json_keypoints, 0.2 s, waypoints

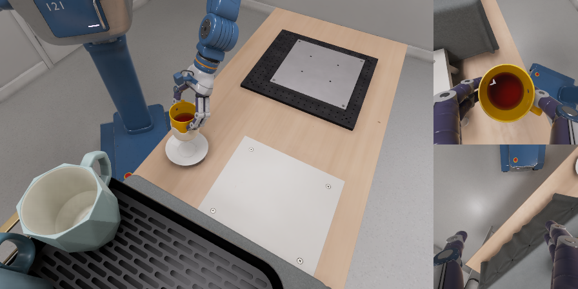R 661 -225 1116, 0 0 -100, 0 100 0, 126, tips 0 -75 146, 12 74 147, -12 74 147. L 487 241 968, 20 -46 -86, -92 -39 -1, 70, tips 0 45 145, 12 -41 147, -12 -42 147. Camera 956 208 1508, -54 15 -83, 25 97 0
{"right": {"points": [660.8, -224.6, 1235.8, 660.9, -297.6, 1115.8, 661.0, -151.5, 1115.8], "thumb": [0.0, -74.9, 145.6], "index": [11.5, 73.6, 146.7], "middle": [-11.5, 73.6, 146.7]}, "left": {"points": [462.4, 296.5, 1071.7, 445.3, 223.3, 967.9, 528.2, 258.5, 968.5], "thumb": [0.0, 45.4, 145.2], "index": [11.5, -41.2, 146.5], "middle": [-11.5, -42.4, 146.6]}}

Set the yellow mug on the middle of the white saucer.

{"right": {"points": [661.3, -224.6, 1235.5, 661.6, -297.7, 1115.5, 661.6, -151.6, 1115.4]}, "left": {"points": [451.0, 293.0, 1032.8, 429.9, 225.0, 929.0, 502.8, 244.5, 928.9], "thumb": [0.0, 16.0, 139.4], "index": [11.5, -17.7, 141.8], "middle": [-11.5, -18.7, 142.7]}}
